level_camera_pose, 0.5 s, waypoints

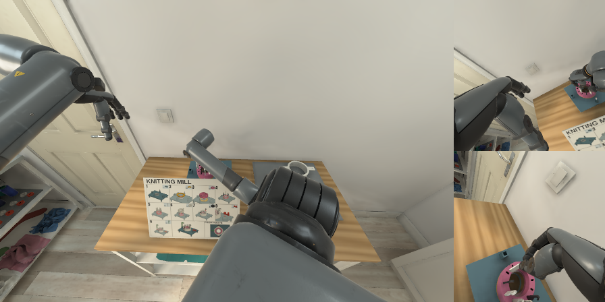R -164 584 588, 1 100 0, -52 1 85, 0, tips 24 38 124, 24 54 124, 6 44 75, -13 41 67. L -347 257 406, -1 100 0, 15 0 -99, 96, tips 17 13 122, 29 -106 123, 6 -107 125, -18 -107 121. Base. Head -58 42. Camera 1587, 0 67 74, 100 0 0
R459646397501600500448501585000t500500500i500500500m500500500r500500500 L413564352499600500515500401096t500500500i500500500m500500500r500500500 B500500500 E500500

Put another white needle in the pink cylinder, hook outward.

R459660397500600501452499588000t501509497i500493497r500500499
